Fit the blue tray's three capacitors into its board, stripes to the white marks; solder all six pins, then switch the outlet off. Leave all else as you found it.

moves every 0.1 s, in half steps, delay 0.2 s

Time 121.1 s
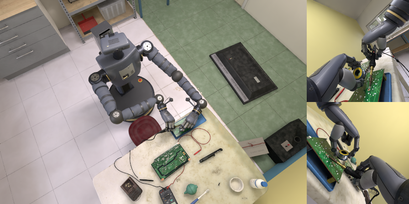C568 R517821332499573432562447442014t515531625i520560626m505560625r487559621l473557609e429791344 L540825334451567444535574558035t515478624i523429625m506428625r490457556l478458551e536826439

hold
hold
hold
hold
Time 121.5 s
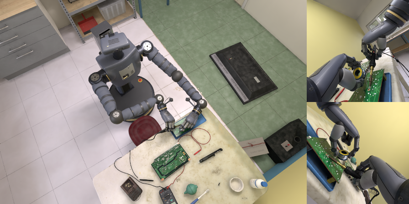C568 R517822332499573432562447442014t515531625i520560626m505560625r487559621l473557609e429791344 L540825334451567444535574558035t515478624i523429625m506428625r490457556l478458551e536826439

hold
hold
hold
hold
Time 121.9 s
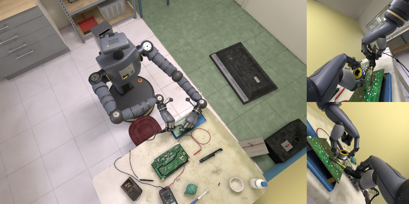C568 R517822332499573432562447442014t515531625i520560626m505560625r487559621l473557609e429791344 L540825334451567444535574558035t515478624i523429625m506428625r490457556l478458551e536826439

hold
hold
hold
L498500501
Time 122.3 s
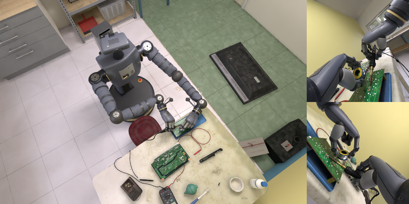C568 R517822332499573432562447442014t515531625i520560626m505560625r487559621l473557609e429791344 L540825334451567444535574558035t515478624i523429625m506428625r490457556l478458551e536826439

R502500499
L498500501
hold
hold
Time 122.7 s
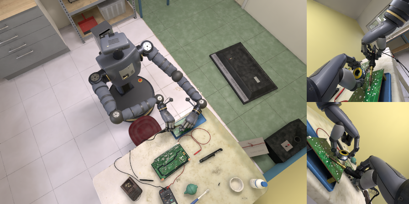C568 R517822331499573432562447442014t515531625i520560626m505560625r487559621l473557609e429791344 L540825334451567444535574558035t515478624i523429625m506428625r490457556l478458551e536826439

hold
hold
L501500502
hold
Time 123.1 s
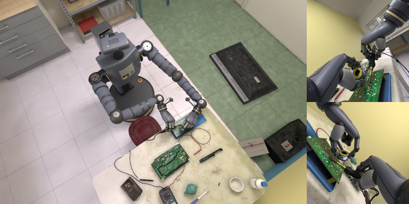C568 R517822331499573432562447442014t515531625i520560626m505560625r487559621l473557609e429791344 L539825334451567444535574558035t515478624i523429625m506428625r490457556l478458551e536826439

hold
hold
hold
hold
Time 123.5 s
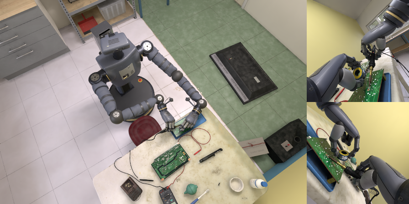C568 R517822331499573432562447442014t515531625i520560626m505560625r487559621l473557609e429791344 L540825334451567444535574558035t515478624i523429625m506428625r490457556l478458551e536826440

hold
hold
hold
hold
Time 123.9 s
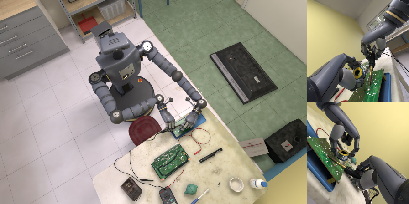C568 R517822331499573432562447442014t515531625i520560626m505560625r487559621l473557609e429791344 L540825334451567444535574558035t515478624i523428625m506427625r490457556l478458551e536826440

hold
hold
hold
hold
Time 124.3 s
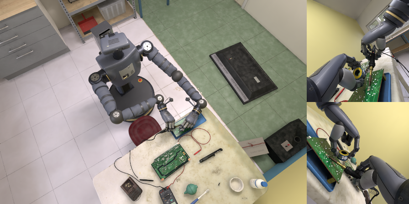C568 R517822331499573432562447442014t515531625i520560626m505560625r487559621l473557609e429791344 L540825334451567444535574558035t515478624i523428625m506427625r490457556l478458551e536826440

hold
hold
hold
hold
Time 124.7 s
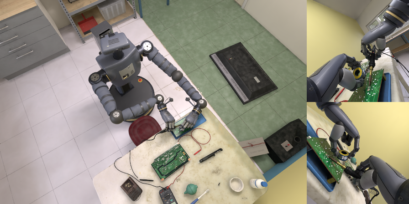C568 R517822331499573432562447442014t515531625i520560626m505560625r487559621l473557609e429791344 L540825334451567444535574558035t515478624i523428625m506427625r490457556l478458551e536826440

hold
hold
hold
hold
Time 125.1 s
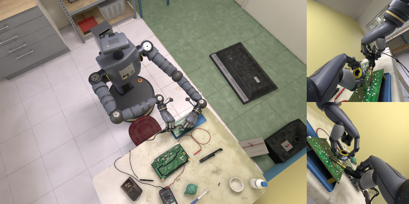C568 R517822331499573432562447442014t515531625i520560626m505560625r487559621l473557609e429791344 L540825334451567444535574558035t515478624i523428625m506427625r490457556l478458551e536826440

hold
hold
hold
hold
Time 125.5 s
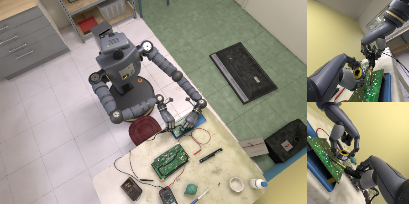C568 R517822331499573432562447442014t515531625i520560626m505560625r487559621l473557609e429791344 L540825334451567444535574558035t515478624i523428625m506427625r490457556l478458551e536826440

Rt501518495i501488496m499496498r500499500
hold
hold
hold
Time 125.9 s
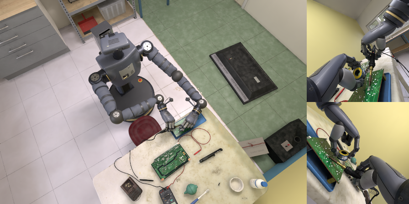C568 R517822331499573432562447442014t516531625i521560626m504560625r487559622l473557609e429791344 L540825334451567444535574558035t515478624i523428625m506427625r490457556l478458551e536826440

hold
hold
hold
hold
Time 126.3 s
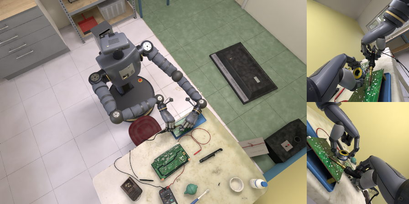C568 R517822331499573432562447442013t516531625i522560626m503560625r487559622l473557609e429791344 L540825334451567444535574558035t515478624i523428625m506427625r490457556l478458551e536826440

hold
hold
R498492501 L502494496
R496486500 L503488494
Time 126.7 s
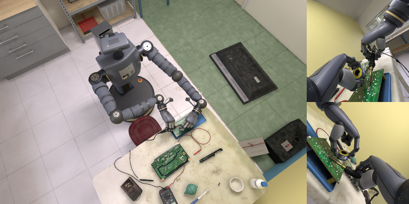C568 R517822331499573432562447442013t516531625i522560626m503560625r487559622l473557609e429791344 L540825334451567444535574558035t515478624i523428625m506427625r490457556l478458551e536826440

R492488498 L499488494
R491494496 L493494495499502498500
R493498495498502501500 L491498496
R494500497 L493498495
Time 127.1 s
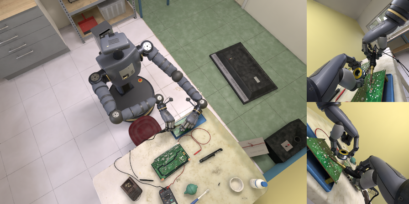C568 R516820331499573432562447442013t516531625i522560626m503560625r487559622l473557609e428790344 L540823333451567444535574558035t515478624i523429625m506428625r490457556l478458551e536824438

L496500498
hold
hold
hold
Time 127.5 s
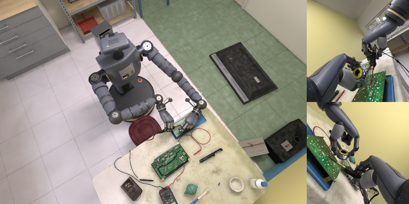C568 R515820331498573432561447442013t516531625i522560626m503560625r487559622l473557609e427790343 L538823332451567444536574557035t515478624i523429625m506428625r490457556l478458551e535825437

R500502500 L499502503
R500506500 L498504504
R501508502 L498506504
R501506502 L498504504
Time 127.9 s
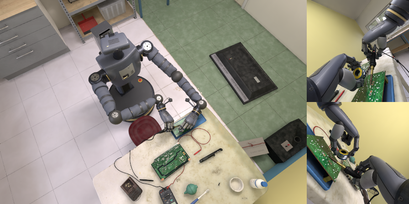C568 R515820330498573432561447442013t516531625i522560626m503560625r487559622l473557609e427790343 L538824332451567444536574557035t515478624i523429625m506428625r490457556l478458551e535825438

R501504502t499518494m501497498r500498499 L498502504
R500502500 L498502504t502485497m500509497
R500502500
hold
